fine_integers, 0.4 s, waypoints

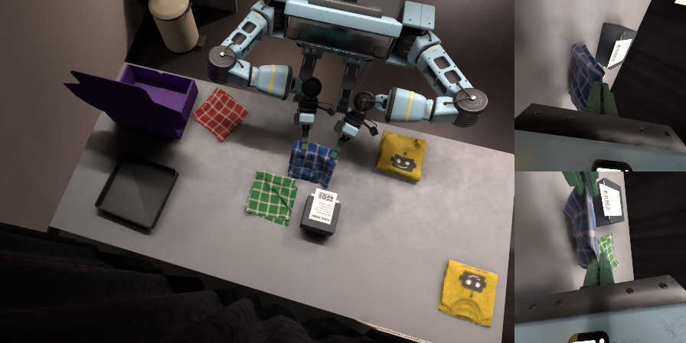R 537 -13 928, 81 16 -56, 56 2 83, 3. L 541 93 931, 80 -23 -55, 57 2 82, 3. Base. Camera 1026 4 2142, -28 -12 -95, -28 96 -4
53741,-1348,92807,15841,17562,10104,271,54146,9330,93068,16513,14845,6329,332,0,0,0

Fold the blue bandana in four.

49736,-1322,90923,16568,18183,9501,0,50239,9346,91247,17024,15483,5656,592,6,4,0
